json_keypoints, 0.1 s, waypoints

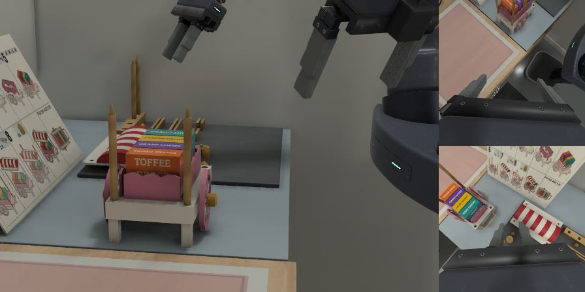R 538 -234 245, 49 29 -82, 50 -87 0, 30. L 356 404 315, 22 -41 -88, -88 -47 0, 110. Base. Camera 546 1111 444, -7 -96 -28, -100 7 2
{"right": {"points": [478.1, -268.1, 343.4, 525.1, -212.2, 244.9, 550.0, -255.5, 244.9]}, "left": {"points": [330.1, 453.2, 420.8, 299.1, 373.2, 314.7, 413.7, 434.5, 314.5]}, "base": [0.0, 0.0, 0.000]}

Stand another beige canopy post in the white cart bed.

{"right": {"points": [481.2, -296.6, 341.7, 531.5, -243.8, 243.2, 553.7, -288.5, 243.3]}, "left": {"points": [329.9, 452.7, 421.0, 299.5, 372.2, 315.0, 413.2, 435.2, 314.3]}, "base": [0.1, 0.2, 0.001]}
